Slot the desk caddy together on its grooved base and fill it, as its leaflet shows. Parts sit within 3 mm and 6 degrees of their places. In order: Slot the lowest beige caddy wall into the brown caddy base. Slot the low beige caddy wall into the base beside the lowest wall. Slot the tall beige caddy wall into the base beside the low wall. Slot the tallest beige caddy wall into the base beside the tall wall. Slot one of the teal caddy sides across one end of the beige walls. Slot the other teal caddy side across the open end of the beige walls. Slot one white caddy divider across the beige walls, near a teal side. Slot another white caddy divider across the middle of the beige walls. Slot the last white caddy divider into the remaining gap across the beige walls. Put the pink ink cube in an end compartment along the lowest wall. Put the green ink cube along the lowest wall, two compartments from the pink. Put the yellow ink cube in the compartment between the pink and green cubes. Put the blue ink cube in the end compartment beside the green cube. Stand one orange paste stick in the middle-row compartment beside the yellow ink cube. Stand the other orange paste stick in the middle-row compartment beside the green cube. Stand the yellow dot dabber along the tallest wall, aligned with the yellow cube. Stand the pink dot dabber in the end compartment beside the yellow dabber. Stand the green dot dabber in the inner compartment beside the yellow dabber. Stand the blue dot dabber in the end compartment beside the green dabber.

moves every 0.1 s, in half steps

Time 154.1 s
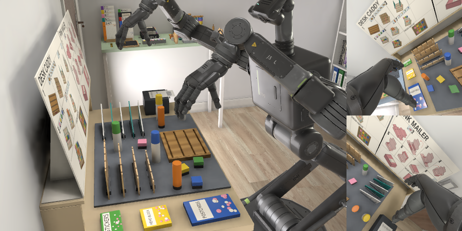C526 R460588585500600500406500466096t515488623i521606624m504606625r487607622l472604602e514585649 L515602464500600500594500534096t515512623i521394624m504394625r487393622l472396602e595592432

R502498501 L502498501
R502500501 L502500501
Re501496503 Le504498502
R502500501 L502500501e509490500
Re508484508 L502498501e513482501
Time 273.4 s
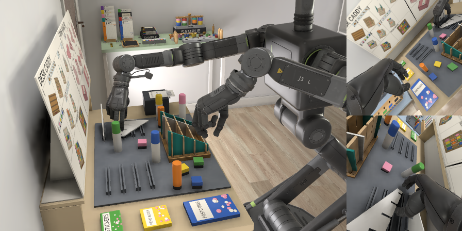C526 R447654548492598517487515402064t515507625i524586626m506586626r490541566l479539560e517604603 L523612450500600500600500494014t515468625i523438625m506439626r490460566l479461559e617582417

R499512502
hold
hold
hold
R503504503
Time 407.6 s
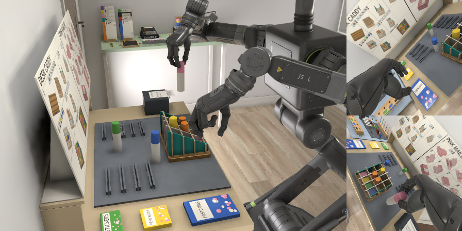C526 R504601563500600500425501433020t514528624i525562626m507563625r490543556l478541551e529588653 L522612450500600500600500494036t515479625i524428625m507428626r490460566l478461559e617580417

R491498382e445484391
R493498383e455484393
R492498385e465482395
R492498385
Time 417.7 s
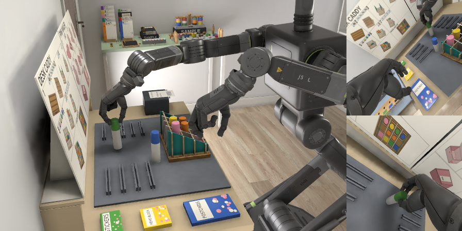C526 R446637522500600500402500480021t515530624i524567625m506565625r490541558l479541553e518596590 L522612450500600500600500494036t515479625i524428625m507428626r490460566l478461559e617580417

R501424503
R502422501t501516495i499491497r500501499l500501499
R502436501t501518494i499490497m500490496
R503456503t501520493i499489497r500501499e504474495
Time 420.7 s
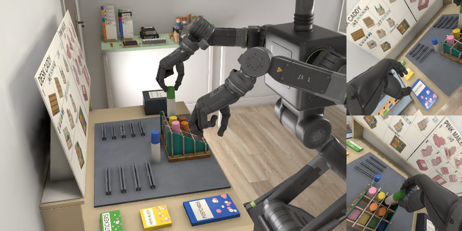C526 R496613533496600499402496480019t515531624i524567625m506562624r489542556l478542551e516587615 L522612450500600500600500494036t515479625i524428625m507428626r490460566l478461559e617580417

R503528503500500500500
R502538501
R501548503
R501554503
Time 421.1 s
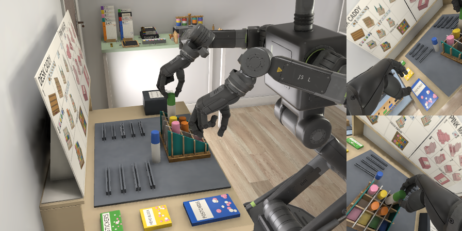C526 R496620533496600499402496480019t515531624i524567625m506562624r489542556l478542551e516591615 L522612450500600500600500494036t515479625i524428625m507428626r490460566l478461559e617580417

R501558503
R502556501
R501554503e502524505
R501546503
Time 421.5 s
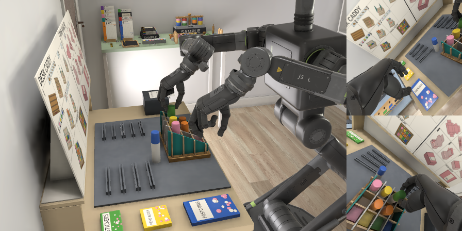C526 R496632532497600499402497480019t515531624i524567625m506562624r489542556l478542551e517598616 L522612450500600500600500494036t515479625i524428625m507428626r490460566l478461559e617580417

R501532503
R503520503t503515496i498489497m500495499
R501510503t501505499i499496499m500498500
R501504503t500499500i500501500m500501500
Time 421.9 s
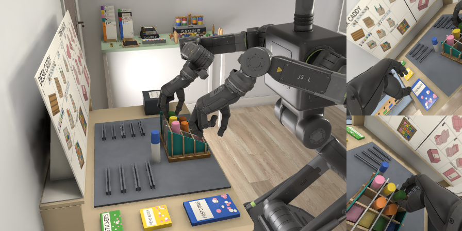C526 R496637533496600499402496480020t515530624i524567625m506562625r489542556l478542551e517600617 L522612450500600500600500494036t515479625i524428625m507428626r490460566l478461559e617580417

Rt500499500m500502500
Rt500499500i500502500m500502500
Rt500498500i500502500m500503500
Rt500493500i500506500m500506500r500499501l500499501
Rt500492500m500508500r500499504l500500503
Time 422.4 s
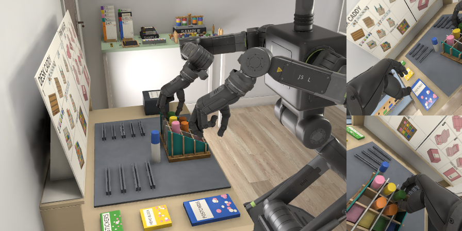C526 R496638533497600499402496480028t515526624i524572625m506567625r490542556l478542552e517601617 L522612450500600500600500494036t515479625i524428625m507428626r490460566l478461559e617580417

Ri500502500l500499504
Ri499499500r500499507
Rl501498504
Rm500501501r500499504
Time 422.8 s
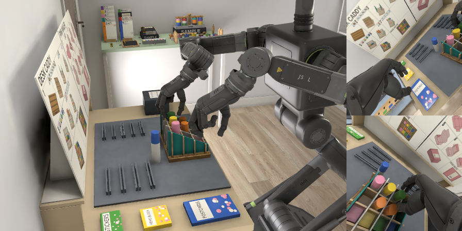C526 R496638533497600499402496480038t515521624i524574625m506573625r490540564l478540556e517601617 L522612450500600500600500494036t515479625i524428625m507428626r490460566l478461559e617580417

R501492503r500500502l501499503 L496500509t500503500i499496500m500497500
R501480503 L488504521500504500500
R501470503 L471512542500510500500
R502470505 L455520563500516500500
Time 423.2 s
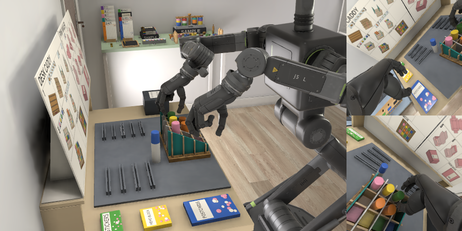C526 R496635533496600499402496480038t515520624i523573625m506574626r490540566l479539559e517599617 L520614454500600500600500491042t514482625i523425625m507425626r490460566l478461559e613579418

R501474518 L440528581500522500500
R499478537500498500500 L434530589499526502500
R495478561500496500500 L431530592499530502500e407476527
R495474585500494500500 L433530593499532502500
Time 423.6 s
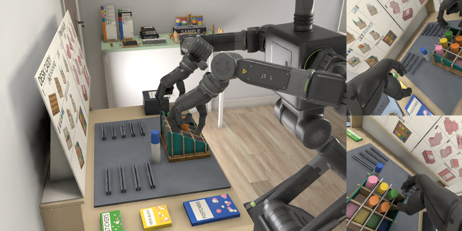C526 R495630539496600499402496479038t515520624i523573625m506574626r490540566l479539559e517597623 L507620470500600500597500474042t514482624i523424625m507425626r490460566l478461559e597574421

R494470602501492498500 L430530594499532502500
R493470610501488498500e536484612 L433534593502530501500
R491470614501486498500 L432532590502528501500
R491468614501486498500 L435530587501526503500
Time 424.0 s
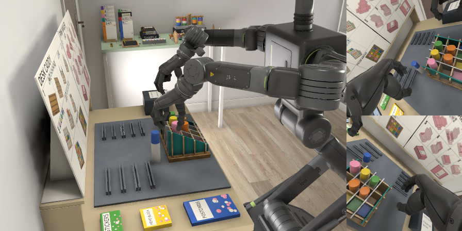C526 R494625559497600499404497472038t515520624i523573625m506574626r490540566l479539559e524595644 L493627488501600500589499454042t514482624i523424625m507425626r490460566l478461559e578574430

R493468615501486498500 L444526578499522502500e423512551
R494468613501486498500 L456522559499514502500e441506544
R494468613501488498500 L469516541
R494468613501488498500 L479512528
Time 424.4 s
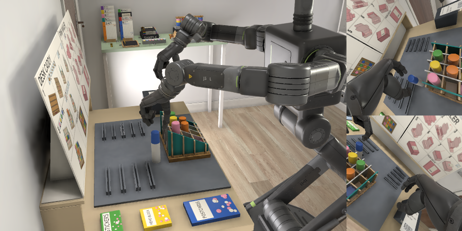C526 R492619582498600499407498463038t515520624i523573625m506574626r490540566l479539559e538593664 L484632501500600500583500445042t514482624i523424625m507425626r490460566l478461559e565575439

R494470609502488496500 L487514519
R492470602501490498500 L494516508
R493474584501492498500 L499516502
R496482564 L503508497
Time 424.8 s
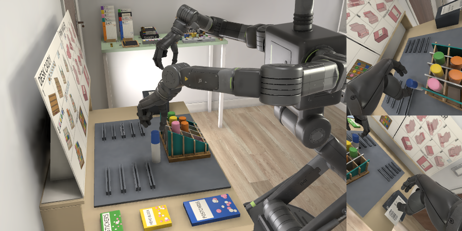C526 R491614603499600500410499457038t515520624i523573625m506574626r490540566l479539559e552591676 L482635504500600500584500445042t514482624i523424625m507425626r490460566l478461559e562577441

R499488537 L503500497
R502494514500498500500
R502496501
hold
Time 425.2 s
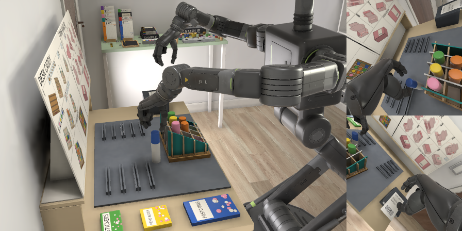C526 R491612608500600500411500455038t515520624i523573625m506574626r490540566l479539559e556591679 L482635504500600500584500445042t514482624i523424625m507425626r490460566l478461559e562577441

hold
R503498499
hold
L503498497
L502498495
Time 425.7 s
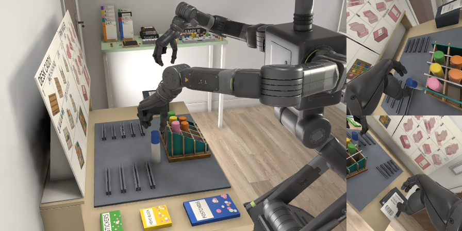C526 R490612608500600500411500455038t515520624i523573625m506574626r490540566l479539559e556591679 L482635504500600500584500445042t514482624i523424625m507425626r490460566l478461559e563577441

hold
hold
hold
L503508499
L504520500500502500500
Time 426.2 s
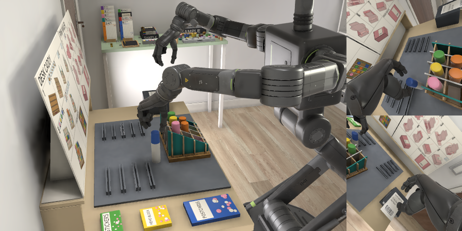C526 R490612608500600500411500455038t515520624i523573625m506574626r490540566l479539559e556591679 L482636503500600500584500445042t514482624i523424625m507425626r490460566l478461559e563577441

L504528500
L503528499t501496500i500503500m500503500
L503520499t501494500i500505500m500506500
L503510499t500494500i500505500
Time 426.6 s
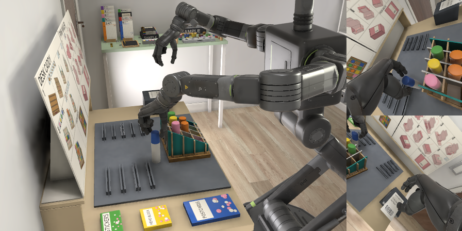C526 R490612607500600500411500455038t515520624i523573625m506574626r490540566l479539559e556591679 L482641503500600500583500444036t515479625i523427625m507428626r490460566l478461559e562580441

Lt500495500i500505500m500506500
Lt500496500i500505500m500506500
Lt500496500i500505500m500506500
Lt500495500i500505500m500506500
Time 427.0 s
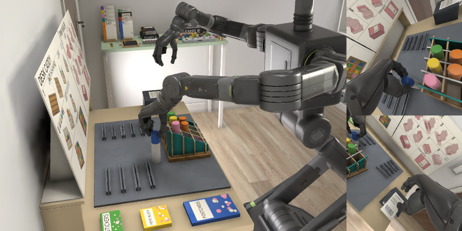C526 R490612607500600500411500455038t515520624i523573625m506574626r490540566l479539559e556591679 L482642503500600500583500444025t515474625i523433625m507434626r490460566l478461559e562580441

Lt500500499i500505500m500501499
Lt500497499i500501500m500502499
Lt501488497i500504498m499506497r500500499l501500499
Lt502479494i499507497m499510496r500500497l501500497
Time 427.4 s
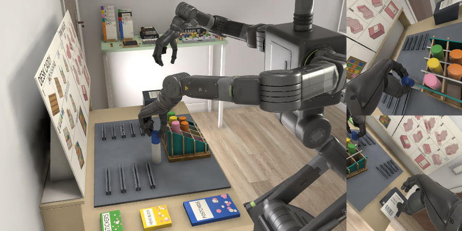C526 R490612608500600500411500455038t515520624i523573625m506574626r490540566l479539559e556591679 L482642503500600500583500444023t515473624i524436625m506436625r490460566l478461559e562580441

Lt502475492i499511496m499512495
Lt502477493r500500497l501500497
Lr500500497
Li498510497l501499498
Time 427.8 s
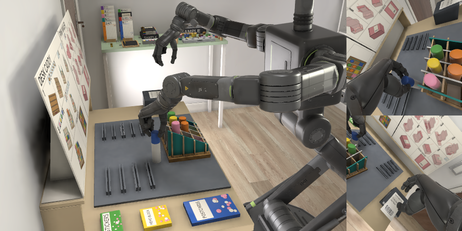C526 R490612607500600500411500455038t515520624i523573625m506574626r490540566l479539559e556591679 L482642503500600500583500444020t516471624i524436625m506436625r490460562l479461555e562580441

L501494498r500500497l500500498
L501486498
L503474499r500499497l500500498
L503460499e501478503
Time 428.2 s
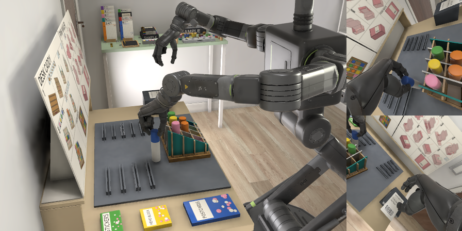C526 R490612607500600500411500455038t515520624i523573625m506574626r490540566l479539559e556591679 L482640503500600500583500444020t516471624i524436625m506436625r490460559l479461553e562580441

L503444499e503468503
L503424499t501478493i498511497r499499499l500499499
L503406499
L504394502500498500500
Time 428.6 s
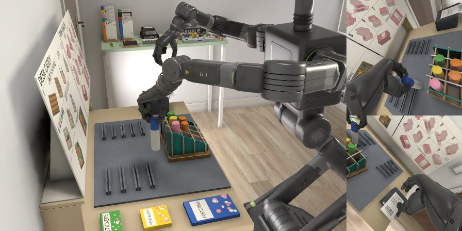C526 R490612608500600500411500455038t515520624i523573625m506574626r490540566l479539559e556591679 L482626503500600500583500444020t515471624i524436625m506436625r490459557l478459552e564573441

L505388509r500499499l500499499
L508396526501494498500e499446522
L515412546501488498500
L522434569500484500500
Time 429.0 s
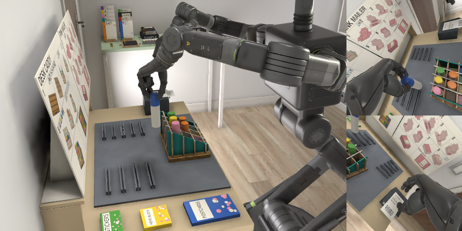C526 R490612607500600500411500455038t515520624i523573625m506574626r490540566l479539559e556591679 L483607508500600500585500448020t515471624i524436625m505436625r490458556l478459551e564563445

L527458588500480500500
L531480599500480500500
L533494604500478500500e478454560
L533504600500480500500e478456565
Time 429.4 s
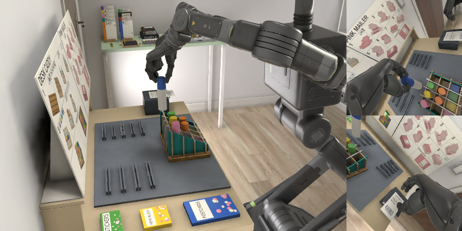C526 R490612608500600500411500455038t515520624i523573625m506574626r490540566l479539559e556591679 L489601526500600500592499460020t515471624i524436625m505436625r490458556l478458551e560555454

L528508591500484500500
L523516567502490501500
L515520540
L509522515502498501500
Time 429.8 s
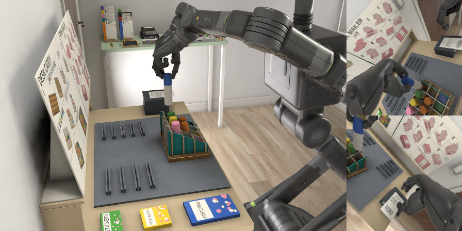C526 R490612608500600500411500455038t515520624i523573625m506574626r490540566l479539559e556591678 L493605541500600500595500467020t515471624i524436625m505436625r490458556l478458551e557550464

L504526502
L503528499
L503530499
L503520499
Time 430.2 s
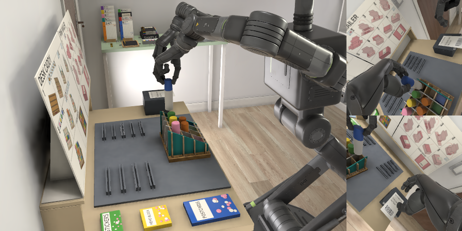C526 R490612607500600500411500455038t515520624i523573625m506574626r490540566l479539559e556591678 L493610541500600500595500468020t515471624i524436625m505436625r490458556l478458551e555553464

hold
hold
hold
L503502497t500478493r500499500
L505508498499500502500
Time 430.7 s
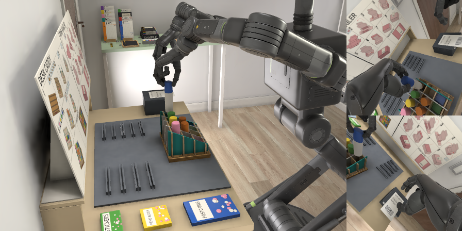C526 R490612608500600500411500455038t515520624i523573625m506574626r490540566l479539559e556591678 L494612542500600500595500468020t515471624i524436625m505436625r490458556l478458551e555553464

L505514498e500500500
L505516498e499500502
L503526499e496508500
L503538499e491516500
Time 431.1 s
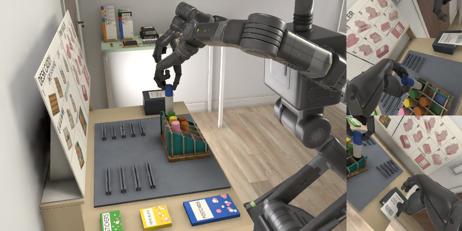C526 R490612608500600500411500455038t515520624i523573625m506574626r490540566l479539559e556591678 L494616541499600500595501468020t514471624i524436625m505436625r490457556l478458551e555554464

L503550499e488520501
L503554499e488520501
L503558499
L503556499
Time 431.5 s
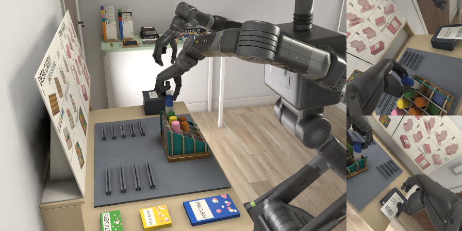C526 R490612608500600500411500455038t515520624i523573625m506574626r490540566l479539559e556591678 L494627541500600500595500468020t514471624i524436625m505436625r490457556l478458551e552558464

L503554497
L502546496
L502532496
L503520499t501483495i499508497m500509497
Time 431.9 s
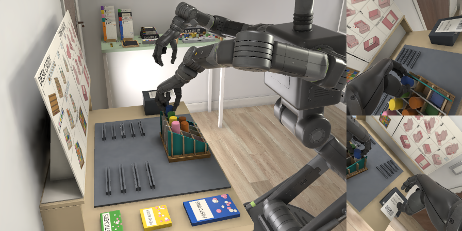C526 R490612608500600500411500455038t515520624i523573625m506574626r490540566l479539559e556591678 L494636541500600500595500468020t514471624i524436625m505436625r490457556l478458551e550564464

L503510499t500494499i499503499m500503499
L503504499t500501500i500499500m500499500
L503500499t500501500i500499500m500499500
Lt500501500i500498500m500498500
Lt500502500i500498500m500498500
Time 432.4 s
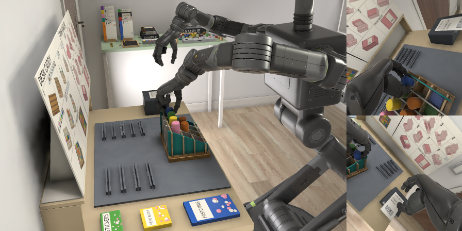C526 R490612608500600500411500455038t515520624i523573625m506574626r490540566l479539559e556591679 L494638541499600500595501468025t514474625i524434625m505434626r490457556l478458551e549565464

Lt500505500i500494500m500494500r500501501l500501501
Lt501506500i500493500m500493500r500500503
Lr500501504l500501504
Lm501498500r500503504
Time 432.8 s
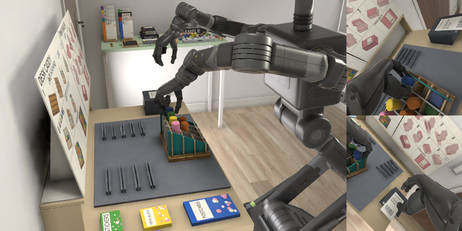C526 R490612608500600500411500455038t515520624i523573625m506574626r490540566l479539559e556591678 L494638541500600500595500468037t515479625i524427625m506427626r490458559l478460553e549565464

Lr500502504l501501506
Lr500502504
Lr500500502l501501504
L501496498r500500502
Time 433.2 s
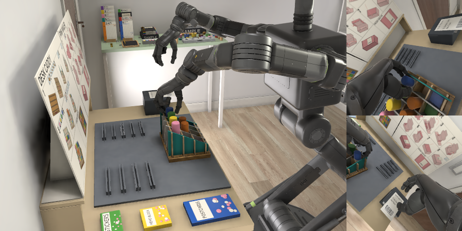C526 R490612608500600500411500455038t515520624i523573625m506574626r490540566l479539559e556591678 L494638541500600500595500468039t515480625i524427625m506427626r490460564l479461559e549565464

L501484498r500500502
L503470499r500500502e506482501
L503460499e510476498
L503460497t500502500i500497500m500497500e509478500
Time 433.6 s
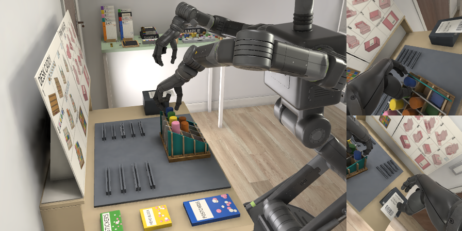C526 R490612608500600500411500455038t515520624i523573625m506574626r490540566l479539559e556591679 L494634541499600500595501468039t515480625i524427625m506427626r490460566l479461560e550562464

L504466491t500508500i500492500m500492500e511480494
L508476482t500513500i500487500m500487500
L515478456500498500500t500516500i500484500m500484499
L524478430500496500500t500513500i500487500m500487500
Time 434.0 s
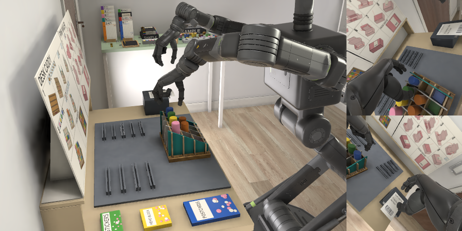C526 R490612608500600500411500455038t515520624i523573625m506574626r490540566l479539559e556591678 L495629538499600500595501468065t515493625i524413625m507413626r490460566l479461560e553559461

L532476403502494501500i500493500m500493500
L538476390500492500500e569494417
L539478386500490500500e577496420
L538476388500490500500e583498425
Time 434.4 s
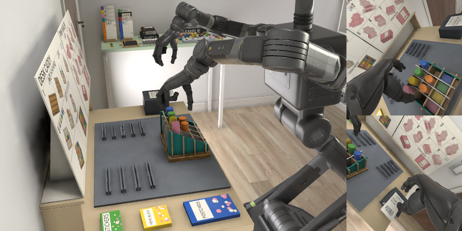C526 R491612607500600500411500455038t515520624i523573625m506574626r490540566l479539559e556591678 L501624518499600500596501473080t515500625i524406625m507406626r490460566l479461560e566558445

L538478388501490498500e587508427
L538478388499490497500e588512434
L539478386498488499500e593518438
L539478386498488499500e595524443
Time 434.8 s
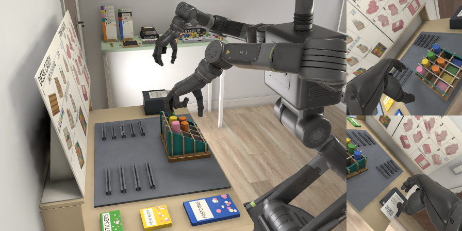C526 R490612608500600500411500455038t515520624i523573625m506574626r490540566l479539559e556591679 L508620495499600500598501480080t515500625i524406625m507406626r490460566l479461560e584561431

L539478386500488500500e593532452
L537478385501490498500e592532460
L537480385499490497500e588542464
L537478387498490499500e585542472
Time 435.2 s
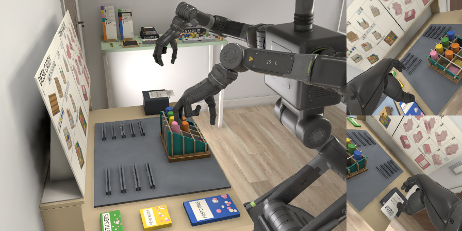C526 R491612607500600500411500455038t515520624i523573625m506574626r490540566l479539559e556591679 L515616473500600501599500488080t515500625i524406625m507406626r490460566l479461560e603568421

L537478392498490499500
L533480401500492500500
L524484425
L516490448498498499500
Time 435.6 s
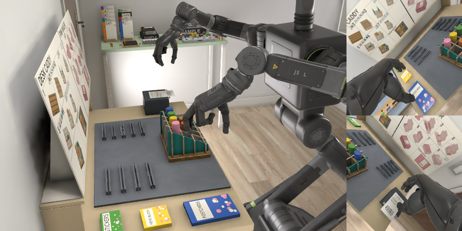C526 R491612607500600500411500455038t515520624i523573625m506574626r490540566l479539559e556590679 L522613453499600501600501493080t515500625i524406625m507406626r490460566l479461560e616576418

L509494475498498499500
L504496491
hold
hold
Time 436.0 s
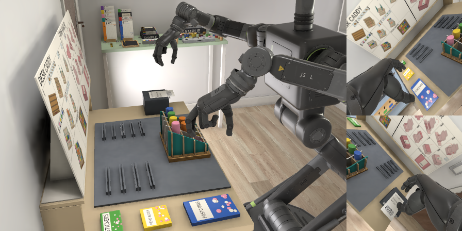C526 R491612607500600500411500455038t515520624i523573625m506574626r490540566l479539559e556590679 L523612450500600500600500494080t515500625i524406625m507406626r490460566l479461560e618577418

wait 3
L499500502
L497500503
hold
hold
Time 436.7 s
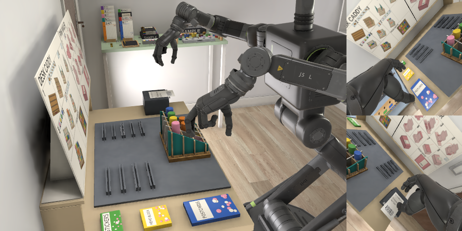C526 R491612607500600500411500455038t515520624i523573625m506574626r490540566l479539559e556590679 L522612450500600500600500494080t515500625i524406625m507406626r490460566l479461560e618577418

hold
hold
hold
hold
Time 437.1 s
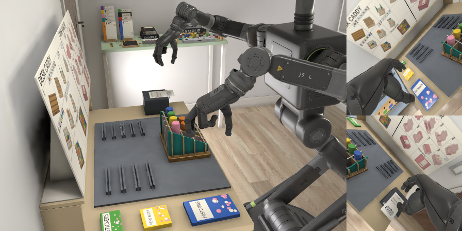C526 R491612607500600500411500455038t515520624i523573625m506574626r490540566l479539559e556590679 L522612450500600500600500494080t515500625i524406625m507406626r490460566l479461560e618577418

hold
hold
hold
hold
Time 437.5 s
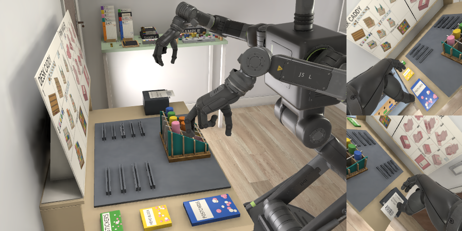C526 R491612607500600500411500455038t515520624i523573625m506574626r490540566l479539559e556590679 L522612450500600500600500494080t515500625i524406625m507406626r490460566l479461560e618577418

done
